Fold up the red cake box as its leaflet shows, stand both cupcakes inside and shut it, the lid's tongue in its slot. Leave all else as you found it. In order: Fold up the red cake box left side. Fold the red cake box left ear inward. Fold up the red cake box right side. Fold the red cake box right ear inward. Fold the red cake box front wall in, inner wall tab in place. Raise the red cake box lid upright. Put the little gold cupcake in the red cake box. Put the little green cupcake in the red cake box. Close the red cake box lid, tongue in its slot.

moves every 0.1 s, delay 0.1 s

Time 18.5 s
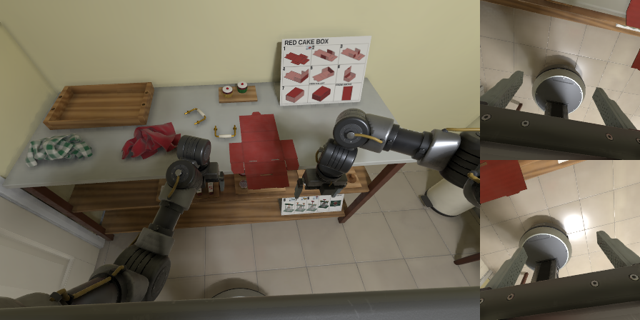C554 R565665334500600500600500503110e618583310 L473670342500600500600500504110e450633270

hold
B504500499
B514500495
B527500490
B540499485
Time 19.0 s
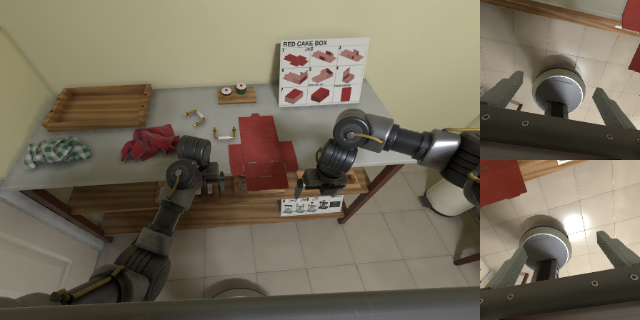C554 R565664335500600501600500503110e618583312 L473669343500600501600500504110e450633272

B551499481
B559499480
B562499479
B564499477
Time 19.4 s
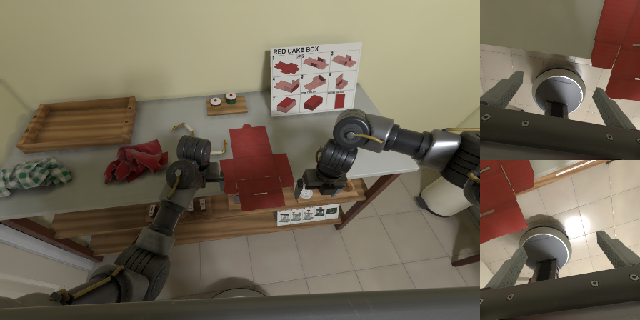C554 R565665334500600500600500503110e618583309 L473670342500600500600500504110e450633270

B561499478
B556499480
B547499482
B536499487
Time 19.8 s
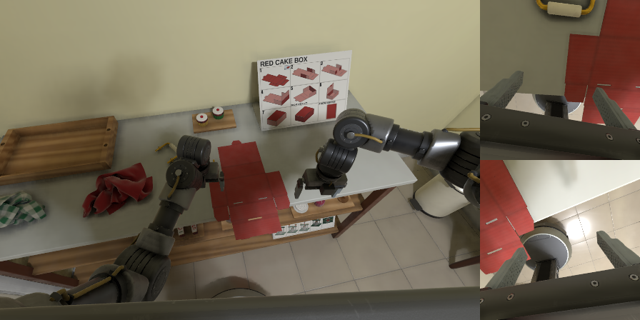C554 R565665333500600500600500503110e617583307 L473670342500600500600500504110e450633266

B523500493
hold
hold
hold
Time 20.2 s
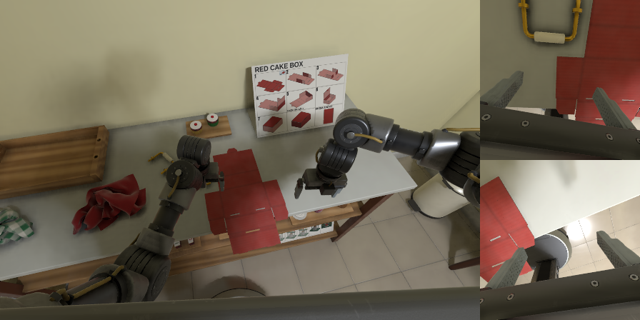C554 R565665333500600500600500503110e618583309 L473670342500600500600500504110e450633270

hold
hold
hold
L500500500
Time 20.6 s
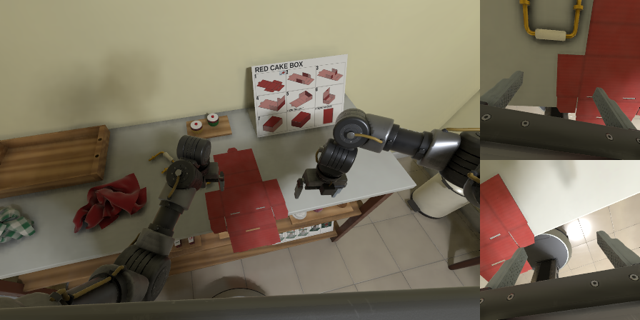C554 R565665334500600500600500503110e618583309 L473670342500600500600500504110e450633270

Re501499502 Le500503501
hold
Re501500502 L500500500e500505502
hold
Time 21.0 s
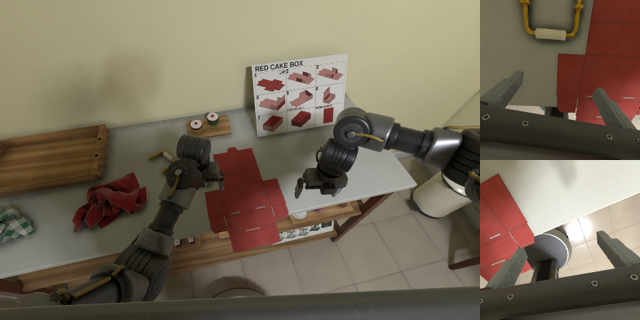C554 R565664334500600500600500503110e618582311 L473669342500600500600500504110e450633271

hold
hold
hold
hold
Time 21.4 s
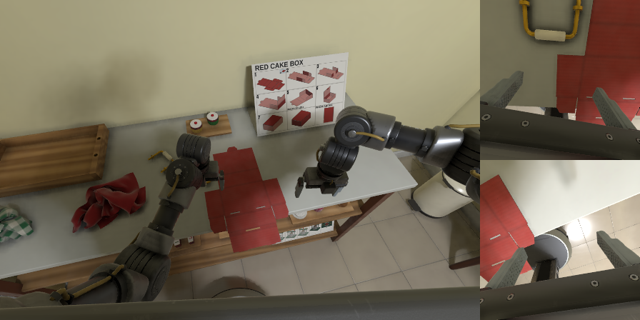C554 R565663334500600500600500503110e618581310 L473668342500600500600500504110e450633270

L500499502501500500500
L500495510505502502500
L502487524511505504500
L506476539519509506500
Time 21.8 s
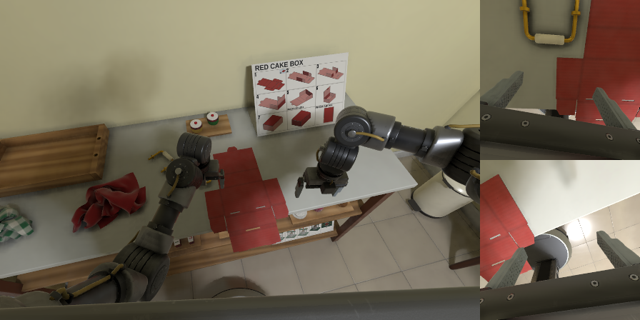C554 R565663334500600500600500503110e618581310 L474666346497600507600502501110e448632272

L512465550527513507500
L521455556532518507500
L532449554535524506500
L544447546535530505500e471478534
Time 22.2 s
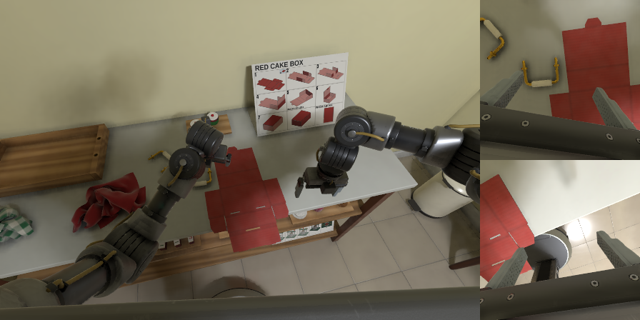C554 R565663334500600500600500503110e618581310 L480652365494591541598514485110e442628280

L553454530532535503500e465472536
L555469510525540502500e461467536
L547491489515543503500e459464532
L530513472504542506500e459462528
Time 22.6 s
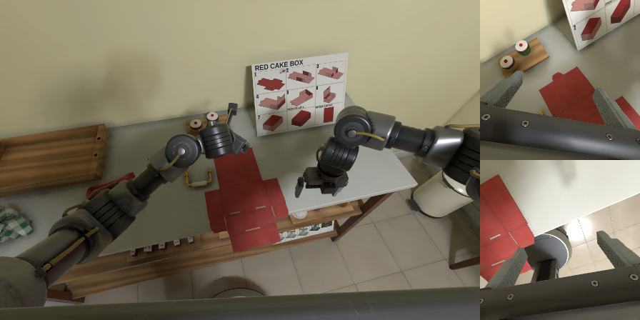C554 R565663334500600500600500503110e618581310 L500636374518567572580532450110e428617295

L507532459493539508500e459460524
L483544452485533511500e461459521
L460548448479526513500e463460517
L445544450477518514500e467463512
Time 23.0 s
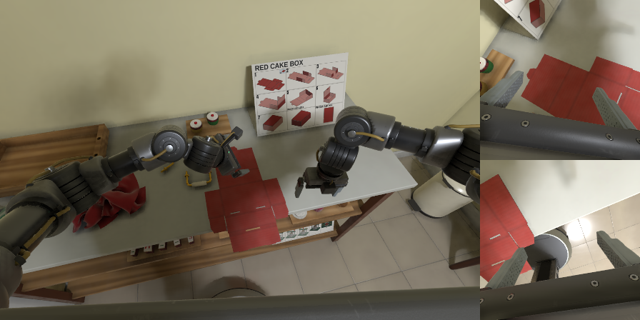C554 R565663334500600500600500503110e618581310 L500649359540577550542533416110e413602305

L439536454477512515500e472467509
L440526460479507514500e478471506
L450517468482504511500e484478504
L464510478487502508500e490485503
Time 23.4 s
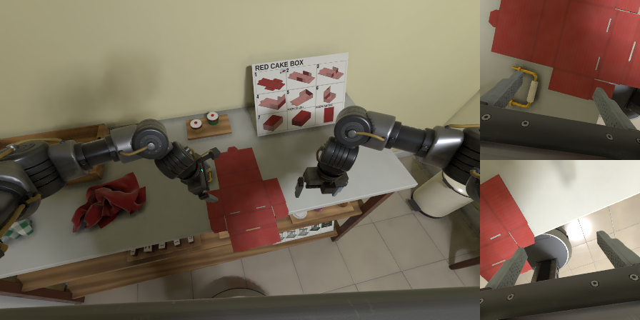C554 R565663334500600500600500503110e618581310 L478662342529593520525513404110e401589308

L480506487493501505500e496492502
L493501496497500502500
hold
hold
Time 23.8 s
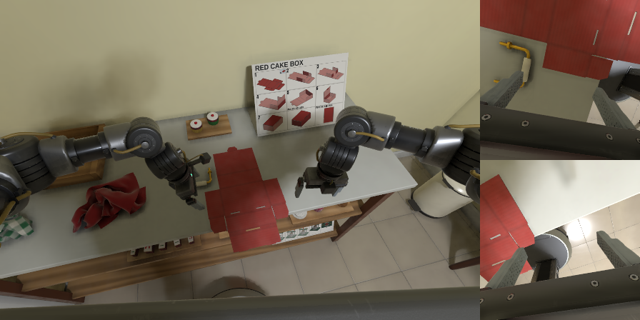C554 R565663334500600500600500503110e618581310 L470664337524596511523505403110e398585308

hold
hold
R500499500
Re501500502 Le500501501
hold
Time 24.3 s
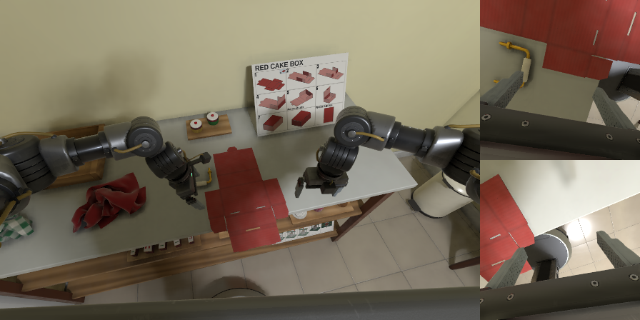C554 R565663334500600500600500503110e618581311 L470664337524596511523505403110e398585309

Re501500503 Le499504502
Re501499504 Le499505503
Re502499505 Le499506503
R500498500e502499505 L500498500e499506504
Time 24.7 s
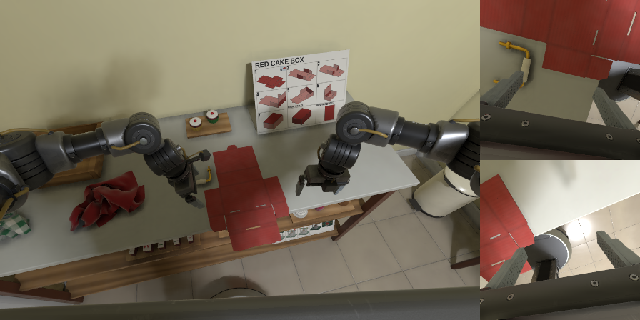C554 R565659334500600500600500503110e619577312 L470660337524596511523505403110e397582309

Re502499506 Le499507504
Re502500506 Le499508504
Re501499506 Le499508505
Re501500505 Le499508505
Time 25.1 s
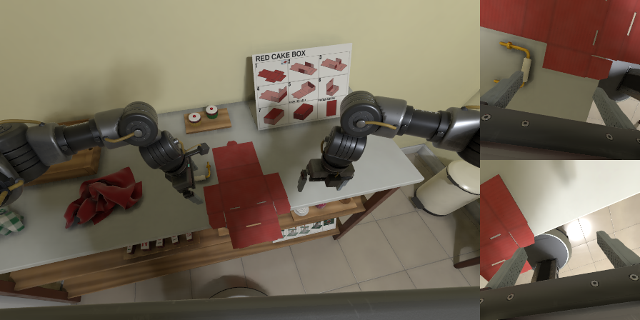C554 R565651334500600501600500503110e620569314 L470652337524596511523505403110e397578311

Re501500505 Le499508505
Re501500504 Le500508505
Re501500504 Le500508505
Re501500503 Le500509505
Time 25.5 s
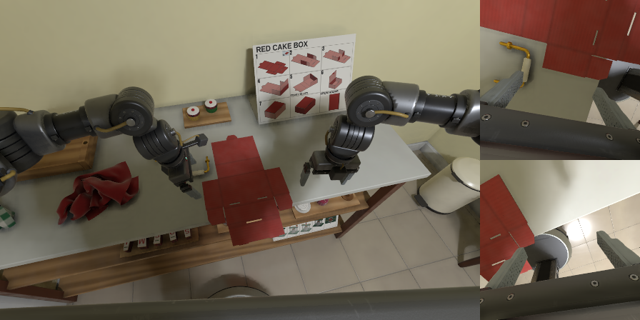C554 R565641334500600501600500503110e620560316 L470643337524596511523505403110e396572313

Re501501503 Le500509504
Re500501502 Le500508504
R500500500e500501501 Le500507504
Re500501501 L500500500e500507504
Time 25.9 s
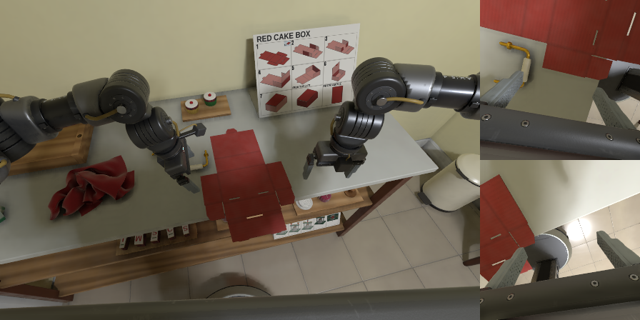C554 R565632334500600501600500503110e621551316 L470633337524596511523505403110e396566315

Re500502500 Le501508503
Re500501500 L500500500e501507503
Re500501500 Le501506503
R500501500e500502499 Le501505502
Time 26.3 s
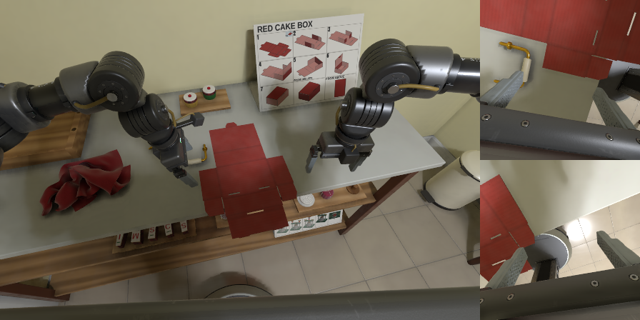C554 R565625334500600500600500503110e621544316 L470626337524596511523505403110e396561315

R500500500e500502499 Le501503502
Re500502499 Le500502502
L500501499
L500501500
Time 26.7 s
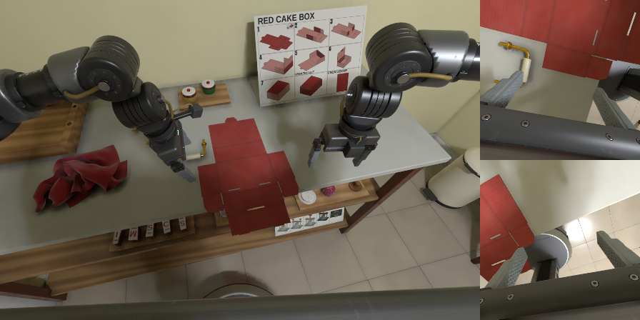C554 R565618334500600500600500503110e621538316 L470619337524596511523505403110e396556316

R500501500e499500500 Le500500500
hold
R500501500
hold
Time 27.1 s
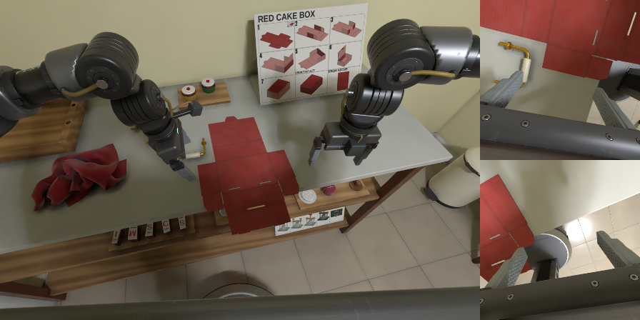C554 R565618334500600500600500503110e621538316 L470619337524596511523505403110e396556316

hold
R482499507499484502460e486485507 L500498499498501502460
R465498514498468504460e469471514 L499497499497502504460e508487505
R457498519499459505460e462470516 L499497500496503505460
R459499518500458505460e466484514 L498498500496502505460e512482505
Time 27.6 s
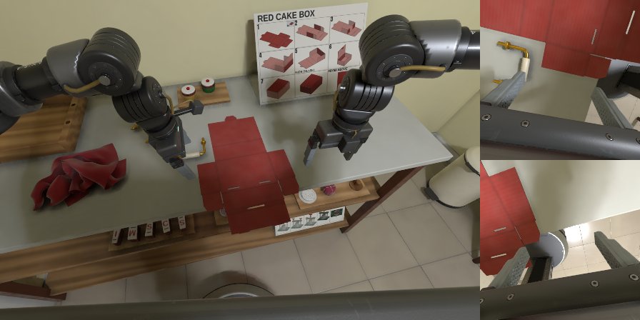C554 R556617337497600498595504531089e611529320 L470618337521597508521503402090e398551318

R463501516501458506460e472496512 L499500499496501505460
R466502515502458506460e474501511 L500501500497501506460e514484507
R470504513503458506460e475503510 L500503500497500506460
R471505513504458506462e478502508 L499504500498500507460e516488507
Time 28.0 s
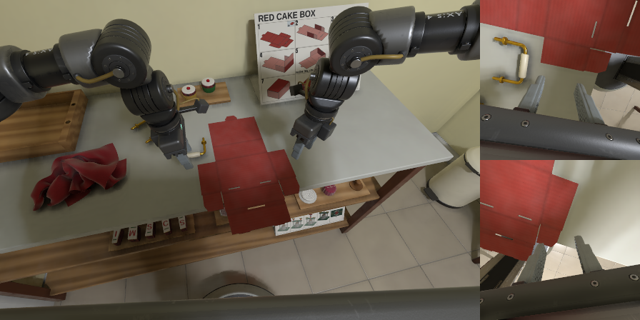C554 R542618344491600496562509578031e600528325 L470618337514599502519500402033e404546320

R473507512505458506500e482506507 L498506499498499507500e516490506
R475508510505459506500 L498507500499499507500e514491506
R479509509506459506500 L499508500499499506500e516493504
R483509508507461505500 L499509500500499506500e515493504
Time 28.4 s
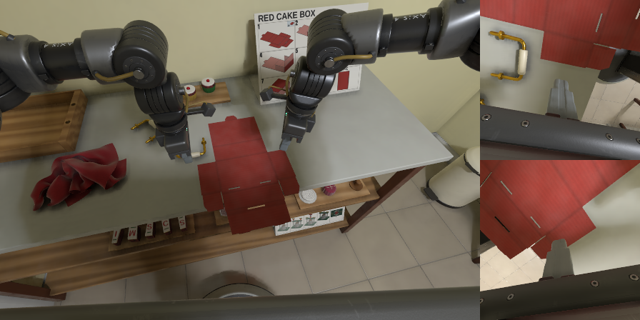C554 R531621348486599495508506599000e593530327 L469621337505600500521499402000e410543322

R489507505505474504500 L499506499500499504500e509497503
hold
hold
R500500499501500500500
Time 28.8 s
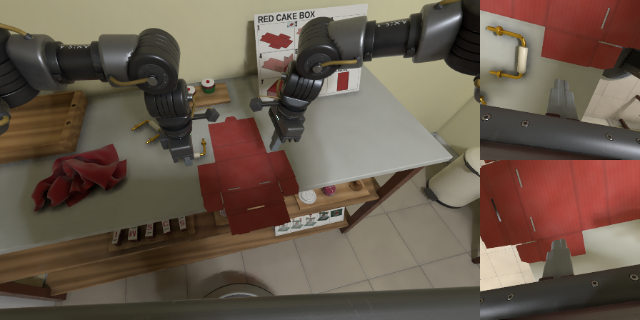C554 R528624350483598496478501598000e591531328 L469624337500600500522500402000e412542323

hold
hold
R480516493498500507500 L501513498e503499500
R460532486496500514500 L502525495e506499502
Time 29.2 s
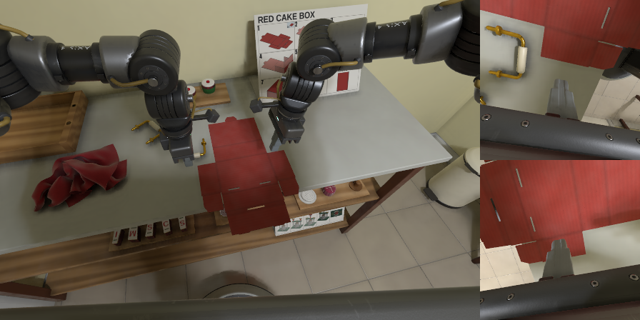C554 R528624350483598496478500598000e591531328 L469624337500600500522500402000e412543323

R451542481495500518500 L503532493e510501502
R452538483497500518500 L503530495e509497503
R469532487498500512500 L501527495e507504502
R486518495 L501517498
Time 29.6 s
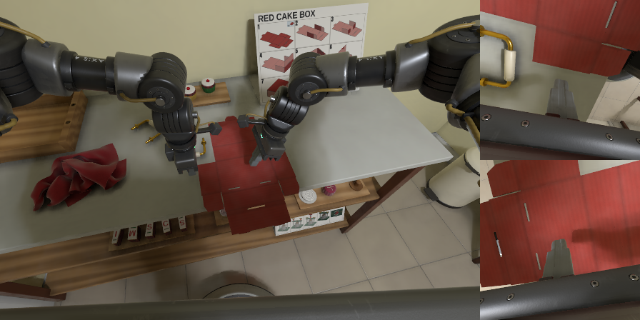C554 R511637344463593491478501597000e590547330 L470634334500600500522500402000e415542324

R498512498 L500515498
R500508500 L500510500
R500507500 L500506501
hold
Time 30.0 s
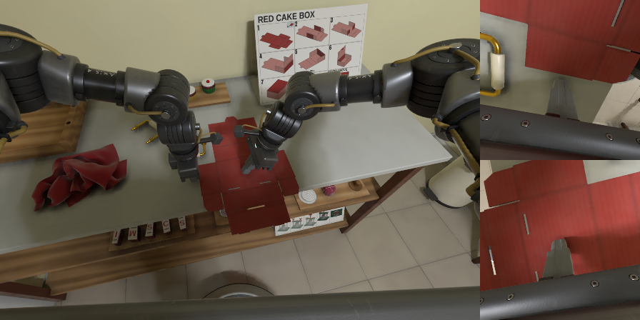C554 R507642343459591491478499597000e589553330 L470641334500600500522500402000e417546325

hold
hold
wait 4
L500506502
L501511502
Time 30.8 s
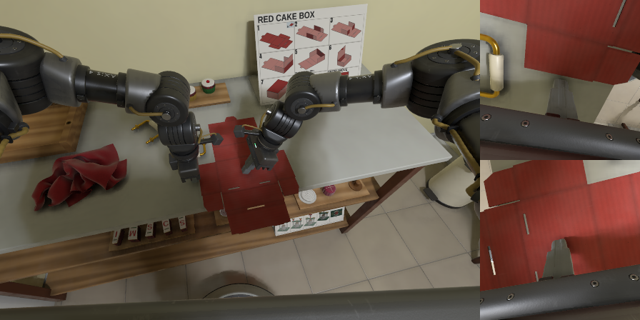C554 R507642343458590491478499597000e589553330 L470641335500600500522500402000e417546325

L504510502
L508504503
L508501503
hold
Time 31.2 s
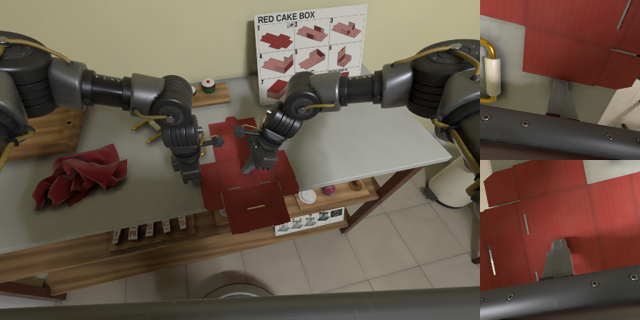C554 R508642343459591491478499597000e589553330 L471644335499600500522500402000e419548326

R500507500 L506499502
L505498502
L501498501
L498499500
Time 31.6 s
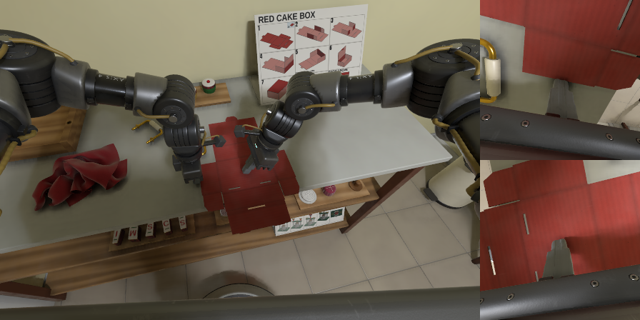C554 R508642343459591491478499597000e590553330 L471643335499600500522500402000e419547325

L497502500
L499504501
L504504502
L508502503
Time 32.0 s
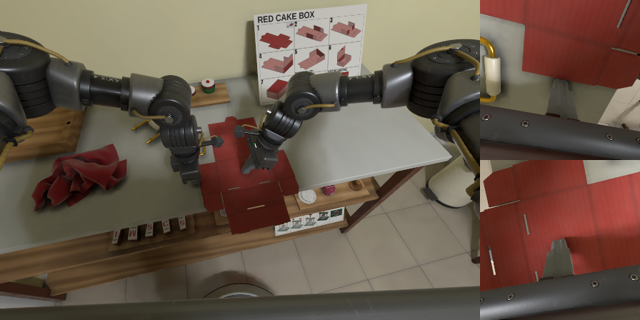C554 R507642343458590491478499597000e589553330 L470644335500600500522500402000e417548325

L508501503500500498500
L506500503501500495500
L505499503502500490500
L505499502503500486500
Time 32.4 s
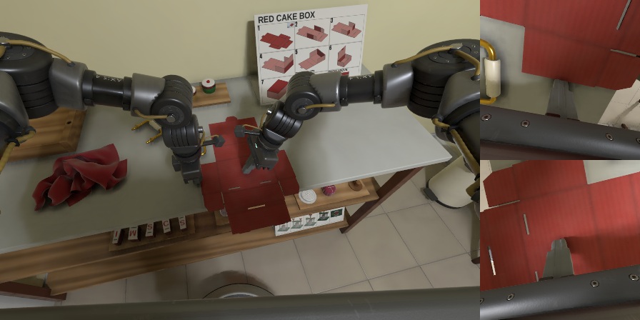C554 R508642343459591491478499597000e589553330 L471644335501600500522500402000e417548325

L505498502504500483500
L505496502504500482500
L506492502504500483500
L507490502504500485500
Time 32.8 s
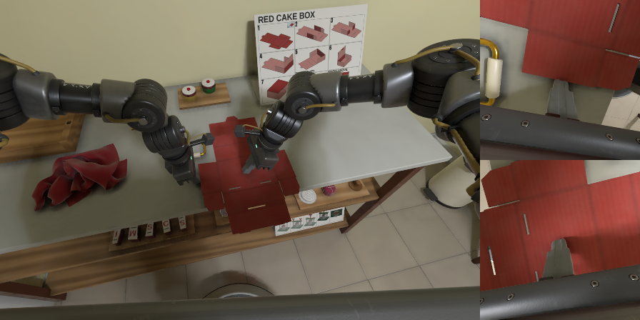C554 R508642343459591491478499597000e590553330 L472643335521598505522500402000e403552320

L511489503502500490500e483501492
L514488504501500495500e501494501
L518486505
L521484506500500499500
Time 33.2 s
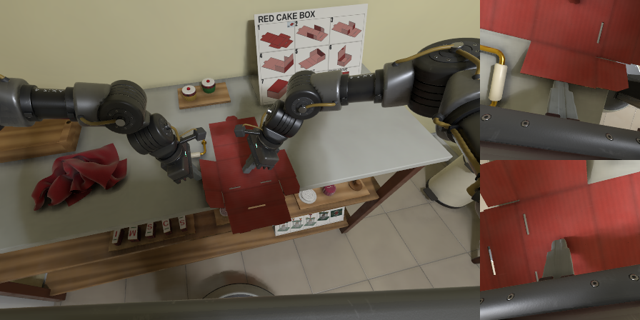C554 R508641343459591491478499597000e590552330 L475637336534594508522500402000e396550318

L525487506
L526491507
L525497507
L524502507
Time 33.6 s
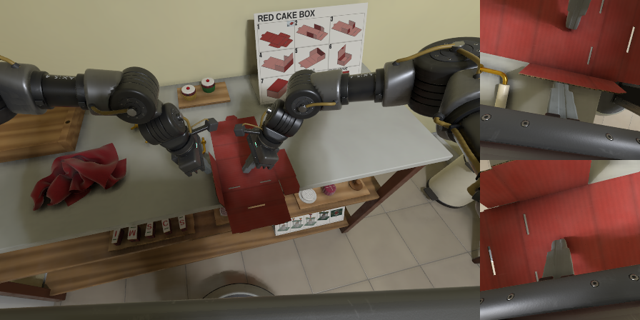C554 R508641343459591491478499597000e589552330 L485632338535594508522500402000e405548321

L521508506
L515509504
L500502501
L485494497
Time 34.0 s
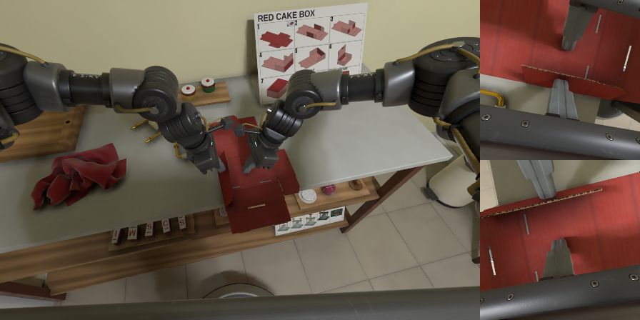C554 R507641343458591491478499597000e589552330 L492634340535594508522500402000e410550323

L474493495e474491491
L472498495e474495490
L474504496e478499491
L481509493
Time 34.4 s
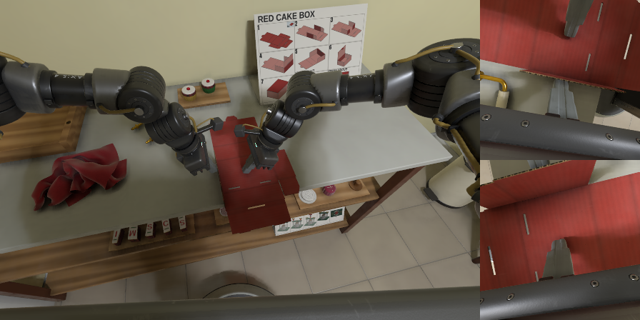C554 R508643343459591491478499597000e589553330 L484633338535593508522500402000e403549320

L497511478
L512512462
L520514451
L522513453
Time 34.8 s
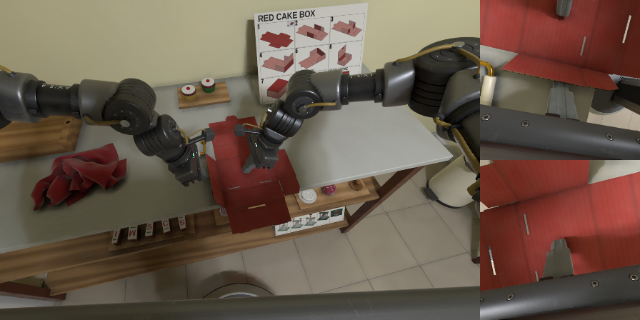C554 R508642343459591491478500597000e590552330 L481636330535593508522500402000e400551319

L522504470e525503510
L525499488
L524491508
L521490516
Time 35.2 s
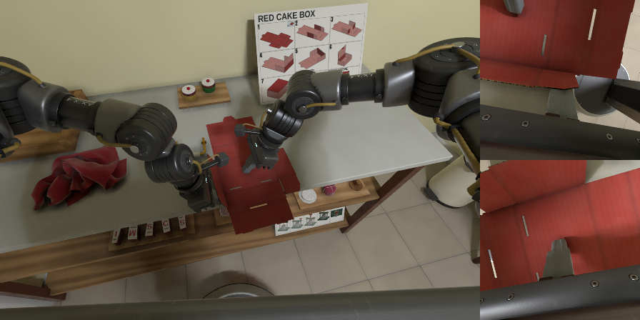C554 R507642343459591491478499597000e589552330 L491638317535593508522500402000e411553323

L516490522
L509493525
L502496526
L497499525
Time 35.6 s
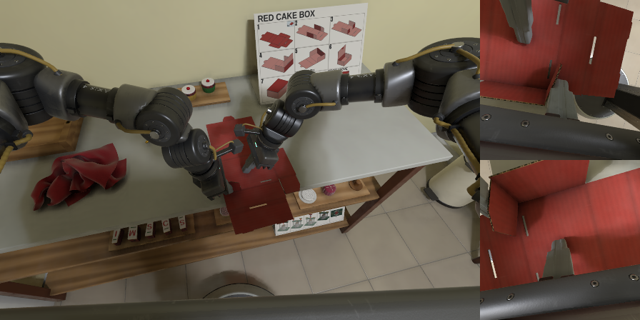C554 R507642343458591491478499597000e589552330 L497634325535594508522500402000e415551324

L493501522
L490504521
L492505529
L497505538e504498501
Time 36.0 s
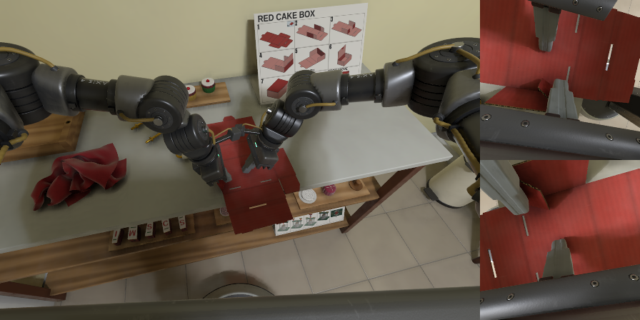C554 R507642343458591491478499597000e589552330 L495634332535593508522500402000e413551324

L503503537
L507500527
L506499514
hold
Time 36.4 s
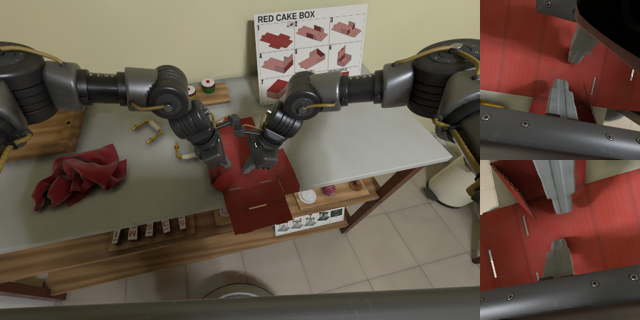C554 R507642343458591491478499597000e589553330 L495636345535594508522500402000e415551324

hold
hold
hold
hold
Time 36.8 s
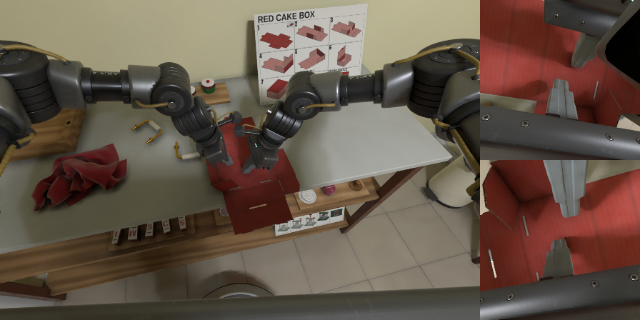C554 R507642343458591491478499597000e589553330 L496636346535593508522500402000e416551325

hold
R515495503500499495500 L506503499500499499500
R531484508502497490500 L513505498500499498500
R544478513503497487500 L517505497501499498500
